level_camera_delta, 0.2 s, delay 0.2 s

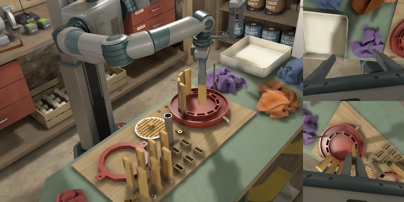R 150 746 1168, 0 100 0, -26 0 -97, 11. L 369 710 1563, 0 100 0, -51 0 -86, 128. Base. Camera 967, -5 58 81, 100 9 0

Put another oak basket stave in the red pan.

R504495620500478500489 L500500500 B500500500
